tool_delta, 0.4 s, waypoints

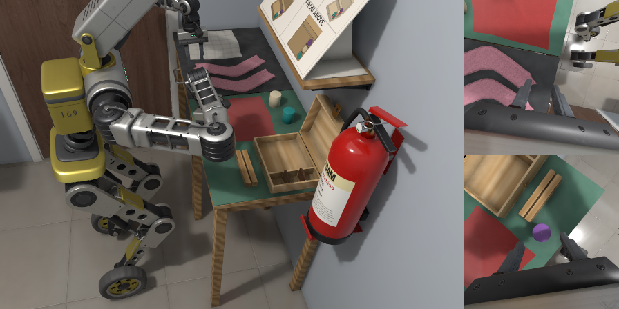R 6 893 949, 31 94 -16, -46 0 -89, 71. L -93 858 1333, 12 98 -16, -98 9 -19, 40. Base. Camera 991, 4 72 69, 100 -6 0

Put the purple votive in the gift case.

R499500553499499500500 L500500500 B500500500
